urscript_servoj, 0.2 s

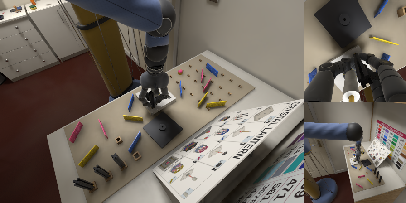R joints 93 47 -124 102 -64 -4 -74, 682 -373 947, -7 -8 -99, -78 -62 10, 0, tips 0 -10 175, 15 18 178, -15 -1 173. Torso joints 928. Base. Camera 952 -676 1472, -41 45 -79, 80 60 -7
servoj([1.6222, 0.8160, -2.1688, 1.7834, -1.1218, -0.0738, -1.2988])
rq_move(255)
set_thumb([0.000, -0.010, 0.175])
set_index([0.015, 0.018, 0.178])
set_middle([-0.015, -0.001, 0.173])
set_torso([0.928])
set_base([0.000, 0.000, 0.0000])

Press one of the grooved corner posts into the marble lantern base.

servoj([1.6222, 0.8212, -2.1677, 1.7857, -1.1202, -0.0712, -1.3026])
set_thumb([0.000, 0.014, 0.161])
set_index([0.015, -0.009, 0.167])
set_middle([-0.015, -0.010, 0.168])
set_base([0.000, 0.000, 0.0002])
